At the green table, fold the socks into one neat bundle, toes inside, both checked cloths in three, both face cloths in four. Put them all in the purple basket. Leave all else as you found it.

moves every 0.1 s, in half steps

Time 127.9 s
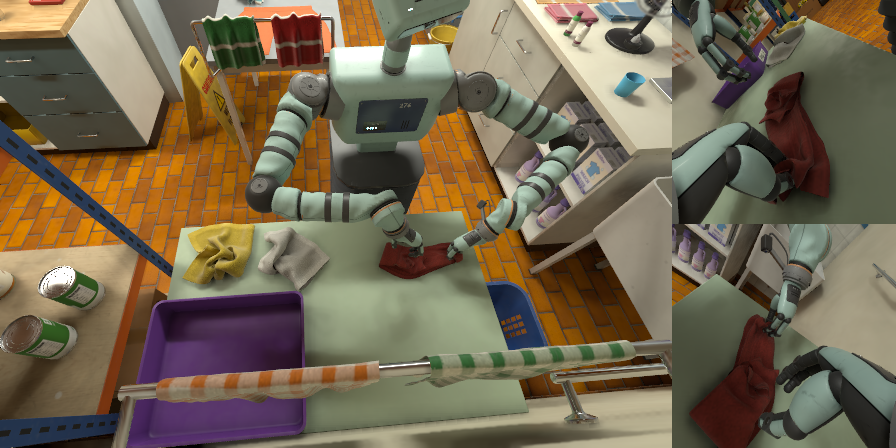C559 R546691344491600502595509469036t512515604i518564605m503564605e456648359 L590713351495600498590506544000t508464603i514454604m503451605e664653411

R440480491497514492500
R432482490497512492500
R424484488499512493500
R418486488499514493500
R438490492498510495500
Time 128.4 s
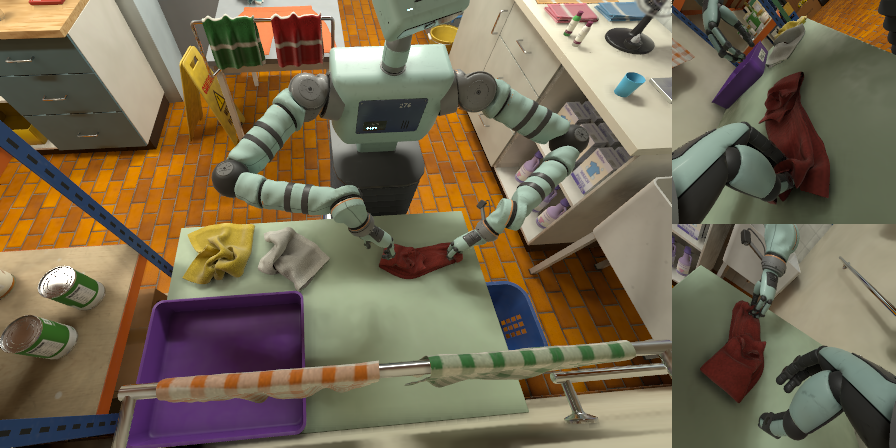C559 R526686341499600500590501457036t512515604i518564605m503564605e436645369 L590713351495600498590505544000t508464603i514454604m503451605e664653411

R475496498
hold
hold
R497500501500502500500t500499500 L499500502
R487496501500508500500t500497500i500503500m500502500 L497492501500502500500
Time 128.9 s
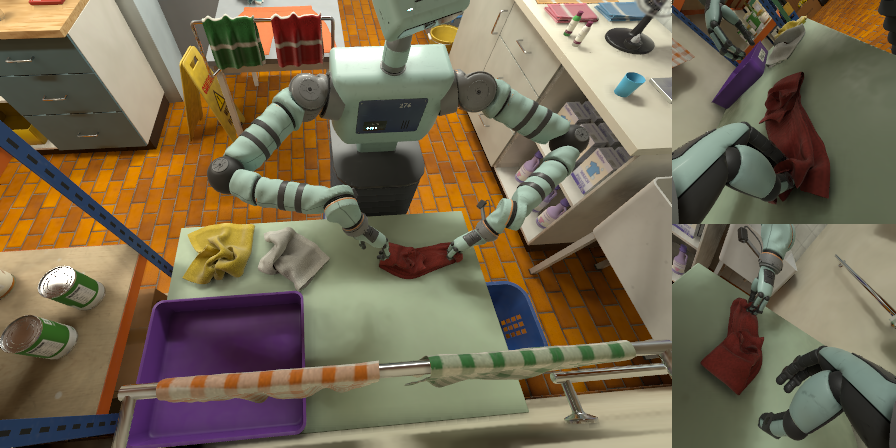C559 R524686341500600500590500456036t512515604i518564605m503564605e433644371 L590712351495600498589505544000t508464603i514454604m503451605e664653411

R476492500500514500500 L493482501501504498500
R471490500500516500500t500495500i500505500m500505500 L487474499501504498500
R470490500500516500500t500497500i500502500m500502500 L484472497500504500500
R471492500500516500500t500495500i500505500m500505500 L483474499500506500500
R472492499500518500500t500498500i500502500m500502500 L481474498501506498500
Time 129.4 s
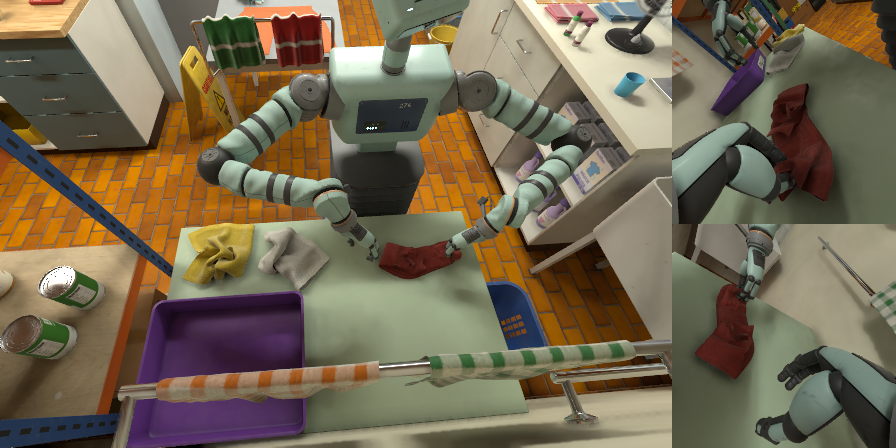C559 R516684340500600500581500442047t512510604i518570605m503569605e427641375 L587706350496600499592504540000t508464603i514454604m503451605e663651408

R474490499500518500500t500494500i500506500m500506500 L479474497501504498500
R474492499500516500500t501498500i500501500m500502500 L477474497500504500500
R474492499500516500500t501494500i500506500m500506500 L475472498501506498500
R474492499500518500500t500498500i500502500m500502500 L471472496502508496500
R474494499500520500500t500494500i500506500m500506500 L465470495501510494500
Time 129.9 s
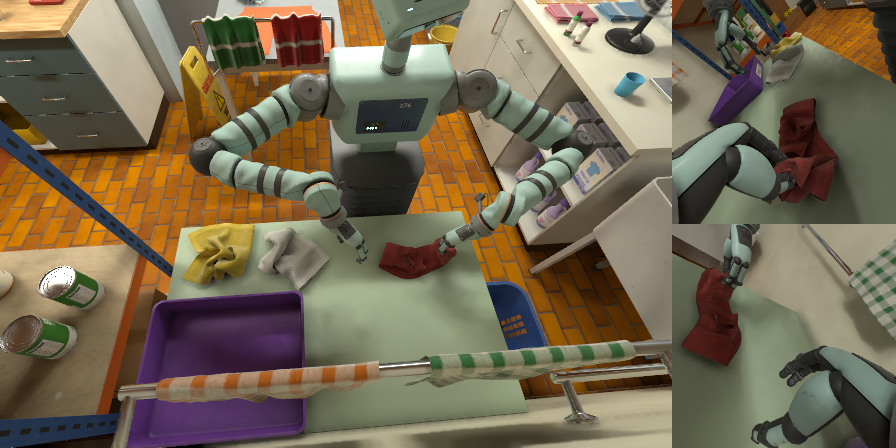C559 R509681339500600500570500429058t513504604i518575605m503575605e423638380 L580698349499600500594501535000t508464603i514454604m503451605e660649401

R473494501500520500500t500498500i500501500m500502500 L461468494501510494500
R473494501499518502500t500494500i500505500m500506500 L459470495502510495500
R478494501499518502500t500498500i500502500m500502500 L456474496502508496500
R482494501500518500500t500494500i500506500m500505500 L459480495502508496500
R485496500500518500500t500498500i499502500m500502500 L460488496501510494500
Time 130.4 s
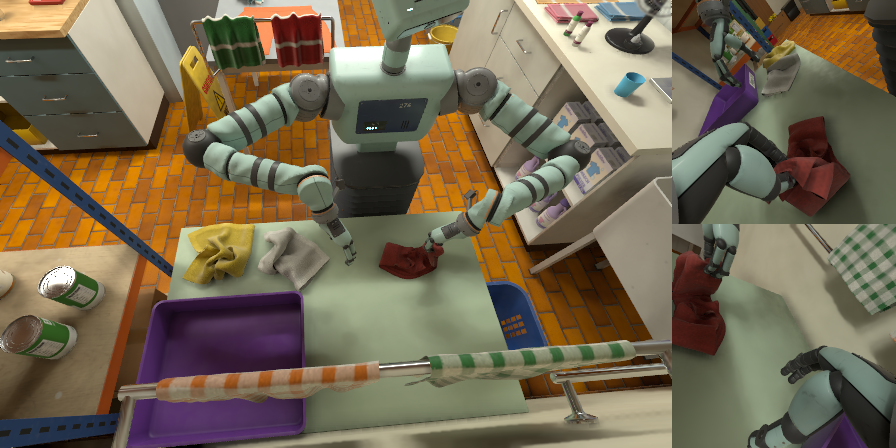C559 R503680339500600500558500418068t513499604i518580605m503580605e419635383 L569692347503600501596496527000t509464603i514454604m503451605e652647390

R489498500500518500500t500495500i499505500m500505500 L461496498501508494500
R491500500500516500500t500497500i500502500m501503500 L463502499501506494500
R493498501500514500500t500496500i500504500m501504500 L466506498501506494500
R493498501500514500500 L467510501501508494500
R495500502500514500500t500497500i500503500m500504500 L467514501501508494500
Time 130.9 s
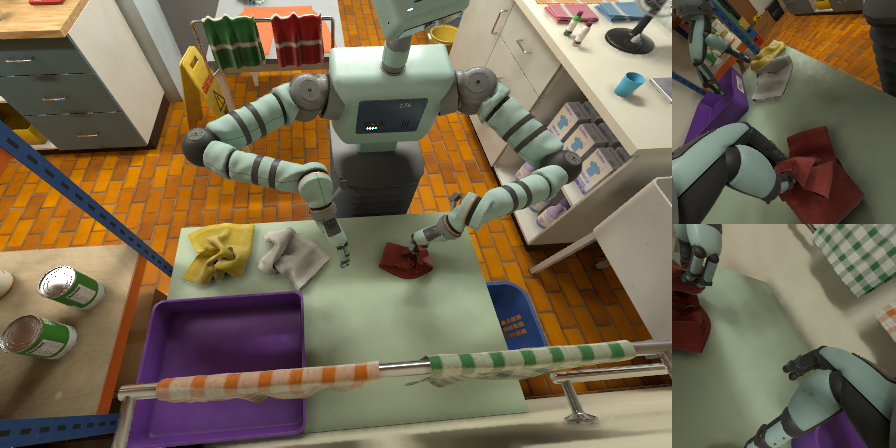C559 R500680339500600500543500410081t512493604i518587605m504586605e419634384 L558693346511599502598489519000t509464603i514454604m503451605e643647381

R495500502500514500500 L467516501501506494500
R497498503500514500500t500497499i500502499m500503500 L470516500501506494500
R499498502499514502500m500502500 L471518500501506494500
R499500502499516502500 L471520500501506494500e467498481
R499500502500516500500 L473522501501506494500
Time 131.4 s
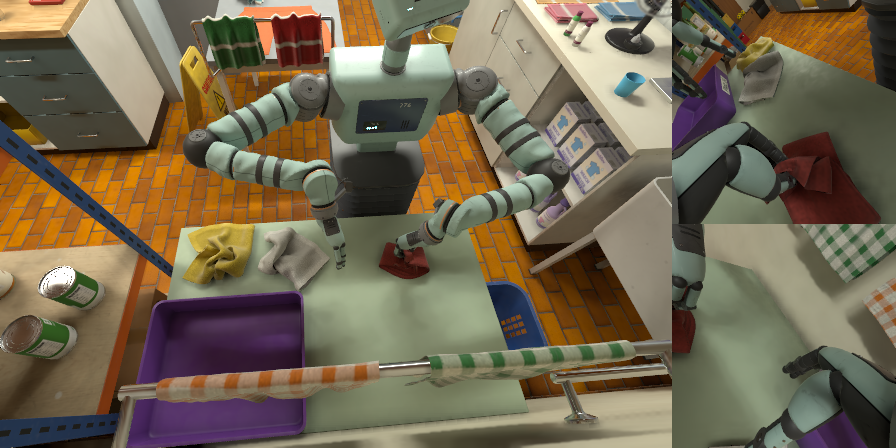C559 R499680339500600500529500404081t512490603i518585605m504589606e420633382 L550698346517598502598482513000t509464603i514454604m503451605e633648375

R501498503500514500500 L475524502501506494500
R501498503500514500500 L475526502499506493500
R501500503500514500500 L478528501499506493500
R501500503500514500500 L479528502501506494500
L488518503
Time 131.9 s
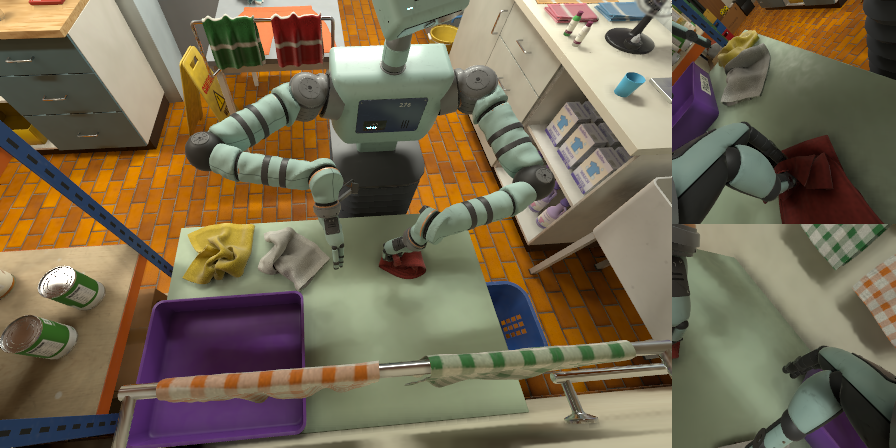C559 R500680339500600500517500401081t512489603i518585605m504589606e422633380 L544706346524597502597476507000t509464603i514454604m503451605e624650371

hold
hold
hold
hold
L500500500
hold
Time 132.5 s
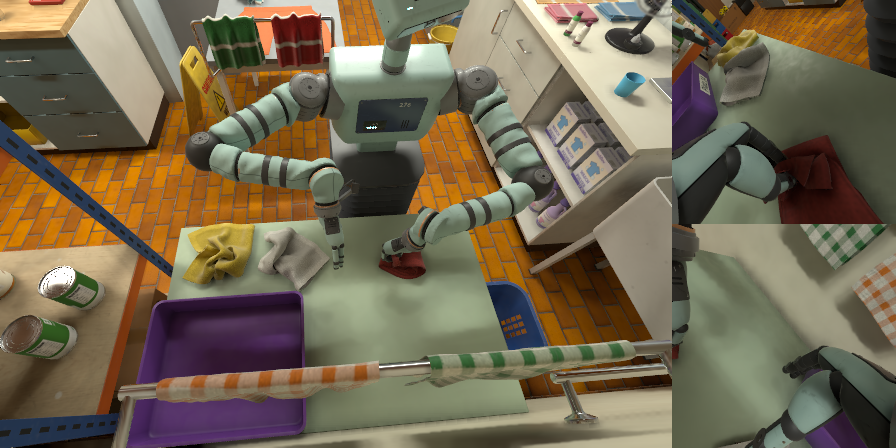C559 R500680339500600500517500401081t512489603i518585605m504589606e423633380 L544706346524597502597476507000t509464603i514454604m503451605e623651371

L502500501
hold
L501500503
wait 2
L497502501498496510500
L496504500497492521500
